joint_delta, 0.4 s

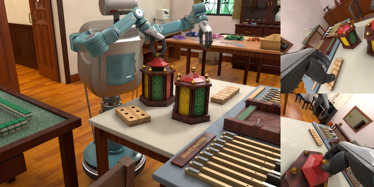R joints 106 13 -64 114 70 -93 57, 435 54 266, 2 2 -100, 76 65 3, 14, tips 15 33 124, 24 62 125, 6 62 125. L joints 151 79 -110 114 96 -76 21, 483 358 282, 0 0 -100, -97 26 0, 32, tips 15 -23 124, 24 -71 125, 7 -71 125. Torso joints 199. Base. Camera 1496 -813 544, -77 54 -34, 58 81 -1

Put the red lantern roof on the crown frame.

R474508480526467511516486t501514496i498492497m500493497 L500500500500500500500501t500500500i500500500m500500500
